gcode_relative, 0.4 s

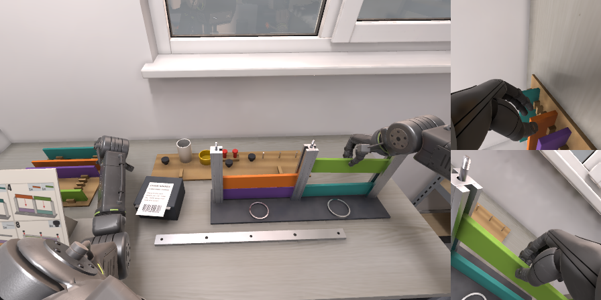R 688 -17 171, 2 4 -100, 84 53 4, 4, tips 12 30 105, 21 46 106, 6 47 105, -9 36 47, -18 35 42. L 365 721 64, -42 61 -67, -83 -56 0, 17, tips 12 -24 105, 20 -54 105, 6 -54 105, -9 -34 55, -18 -33 50. Base. Head 32 41. Camera 125 46 603, 63 40 -66, 53 -85 0

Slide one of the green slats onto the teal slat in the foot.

T1 G91 G1 X-0.1 Y-0.2 Z-36.8 A-0.3 B0.2 C-0.3 S0.0
T2 G91 G1 X0.0 Y0.0 Z0.0 A0.0 B0.0 C0.0 S17.6
